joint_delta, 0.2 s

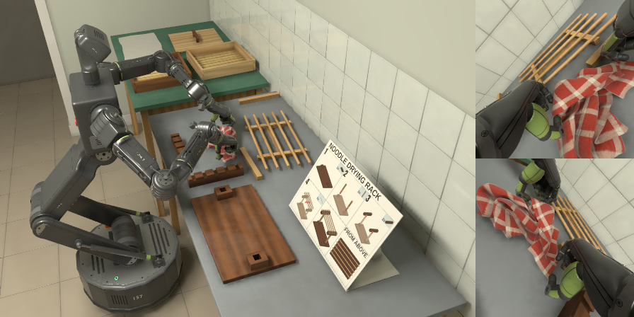R joints 45 55 -45 114 59 -66 17, 488 -209 29, 3 2 -100, 86 51 3, 18, tips 17 24 107, 17 71 108, 6 43 74, -10 40 66, -22 40 60. L joints 89 18 -97 94 52 -68 72, 535 -24 43, 1 0 -100, -97 25 -1, 17, tips 17 -23 107, 17 -68 108, 6 -43 74, -10 -40 66, -21 -39 60. Torso joints 328. Base. Camera 61 -1750 1166, 24 77 -59, 95 -32 -3

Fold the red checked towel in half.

Rt501500500i500500500m500500500r500500500l500500500 L500500500500500500500495t500498500i501505500m500500500r500500501l501500500
